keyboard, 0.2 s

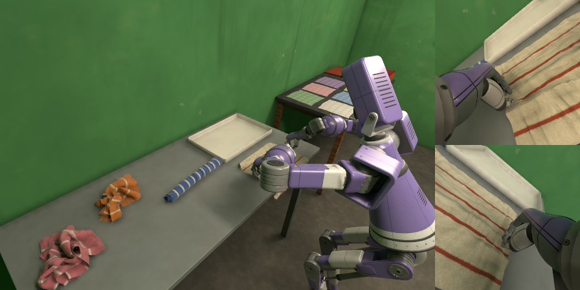R 462 840 1228, 0 100 -1, -76 1 66, 0, tips 15 40 124, 21 55 125, 4 55 125, -13 55 122. L 260 840 1001, -1 100 1, 75 1 -66, 10, tips 15 -34 124, 21 -59 125, 4 -61 125, -13 -59 121. Base. Camera 1702, 3 56 83, 100 -5 0

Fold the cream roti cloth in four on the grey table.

R> d1 r2 s1 z9 thumb 0 -4 0 index 0 3 0 middle 0 5 0 ring 0 4 0 L> d1 r3 s1 z9 thumb 0 4 1 index 0 -3 0 middle 0 -3 1 ring 0 -3 0
